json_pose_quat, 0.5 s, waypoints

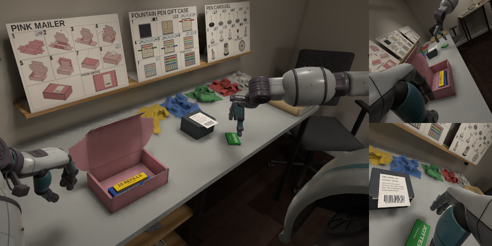R 669 -483 91, -1 0 -100, 75 -66 -1, 109, tips 21 -7 153, 30 123 155, 6 123 154. L 691 305 181, 6 -16 -98, -29 94 -17, 24, tips 21 -36 153, 30 -80 154, 6 -81 154. Base. Camera 109 525 763, 55 -65 -52, -72 -69 10
{"right": {"position": [0.669, -0.483, 0.091], "rotation": [0.002, -0.910, -0.413, 0.005], "gripper": 0.109, "thumb": [0.021, -0.007, 0.153], "index": [0.030, 0.123, 0.155], "middle": [0.006, 0.123, 0.154]}, "left": {"position": [0.691, 0.305, 0.181], "rotation": [0.018, -0.148, 0.985, -0.086], "gripper": 0.024, "thumb": [0.021, -0.036, 0.153], "index": [0.030, -0.080, 0.154], "middle": [0.006, -0.081, 0.154]}, "base": [0.000, 0.000, 0.000]}

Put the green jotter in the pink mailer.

{"right": {"position": [0.673, -0.485, 0.037], "rotation": [-0.001, -0.911, -0.413, 0.004], "gripper": 0.098, "thumb": [0.021, -0.001, 0.153], "index": [0.030, 0.118, 0.155], "middle": [0.006, 0.118, 0.154]}, "left": {"position": [0.691, 0.304, 0.180], "middle": [0.006, -0.081, 0.155]}}
